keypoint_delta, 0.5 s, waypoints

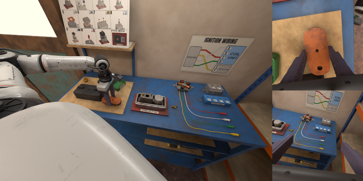R 398 141 -22, 14 50 86, 99 -5 -13, 128. L -160 461 404, 0 100 0, -19 0 -98, 56. Base. Head 42 43. Camera 499, 0 68 73, 100 0 0

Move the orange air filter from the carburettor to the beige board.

R500500500 L500503500498499485503499515 B500500500
